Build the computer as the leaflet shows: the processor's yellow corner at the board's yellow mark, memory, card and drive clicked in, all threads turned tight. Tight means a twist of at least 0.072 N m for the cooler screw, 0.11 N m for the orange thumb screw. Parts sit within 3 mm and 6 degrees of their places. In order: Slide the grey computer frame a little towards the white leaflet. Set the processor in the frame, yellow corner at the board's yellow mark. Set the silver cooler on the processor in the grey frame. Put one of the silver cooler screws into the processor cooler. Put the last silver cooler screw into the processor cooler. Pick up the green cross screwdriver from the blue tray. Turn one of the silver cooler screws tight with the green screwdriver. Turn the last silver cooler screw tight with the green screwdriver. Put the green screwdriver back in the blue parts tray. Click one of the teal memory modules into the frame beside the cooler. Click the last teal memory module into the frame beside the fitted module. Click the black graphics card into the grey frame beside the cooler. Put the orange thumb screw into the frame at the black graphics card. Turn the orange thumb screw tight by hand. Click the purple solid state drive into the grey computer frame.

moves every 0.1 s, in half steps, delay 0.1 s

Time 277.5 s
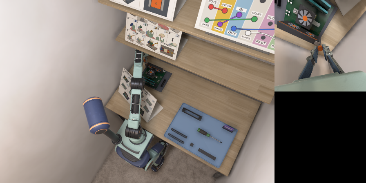C564 R427919518496598517403500477020e426841418

hold
hold
hold
R504510500501500503500
R507518498503500503500
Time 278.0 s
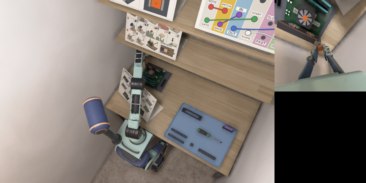C564 R427919518495598517403500476020e426841418

R507512498
hold
R500500500
hold
hold
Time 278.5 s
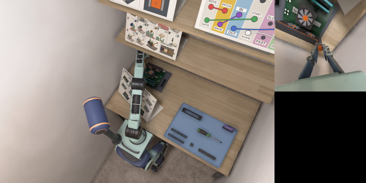C564 R428921518494598518403499476020e428840417

hold
R500504500
R500510500499500502500
R500510500
R500508500
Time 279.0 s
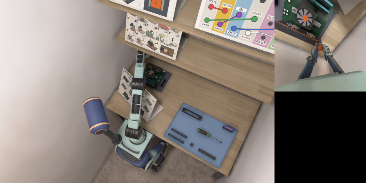C564 R428922518493598518403498476020e428840418

hold
hold
R500506500497514501500
R498504499499526504500
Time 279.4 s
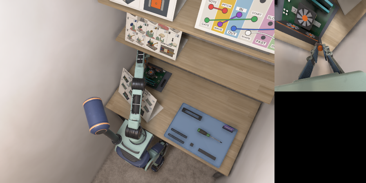C564 R428922518493598519403498478020e428840417

R501504498499514502500
R501504498498494499500
R502504501500476496500
R502504501500466494500
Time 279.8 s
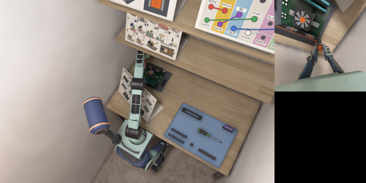C564 R428922518494598518402497482020e427840417

R502504501502472494500
R499500502501484496500
R499496502500506500500
R497500501498522506500
